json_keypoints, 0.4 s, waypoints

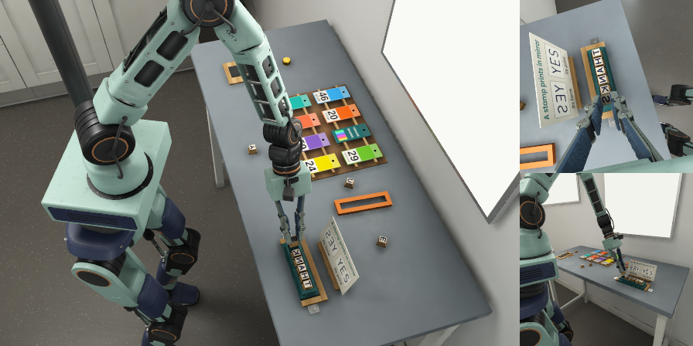R 436 -13 81, 17 -40 -90, -91 -41 1, 17. Base. Camera 448 -629 1199, -9 57 -82, 99 14 0
{"arm": {"points": [416.2, 34.9, 189.6, 453.3, -5.0, 81.0, 419.7, -20.3, 81.4]}, "base": [0.0, 0.0, 0.000]}

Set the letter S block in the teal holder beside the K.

{"arm": {"points": [416.3, 34.9, 174.6, 451.7, -6.0, 66.4, 423.2, -18.9, 66.4]}, "base": [-0.2, 0.0, 0.000]}
